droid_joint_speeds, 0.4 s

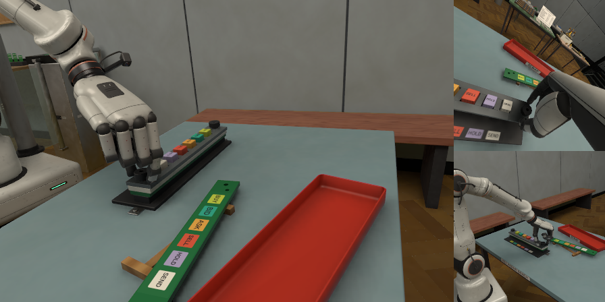R joints -17 -5 130 -41 28 43, 545 114 921, 0 0 -100, 100 -9 0, 25, tips 21 34 177, 21 99 178, 9 62 106, -14 57 94, -30 55 85. Torso joints 438. Base. Camera 1041 -253 1182, -56 74 -37, 82 57 -9

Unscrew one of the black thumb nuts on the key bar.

[0.00, -0.01, 0.00, 0.01, 0.01, -0.01, 0.84, 0.000, 0.016, 0.000, 0.001, -0.008, 0.000, 0.000, 0.000, 0.000, 0.000, 0.000, 0.000, 0.000, 0.000, 0.000, 0.000, 0.000, 0.000, 0.000]
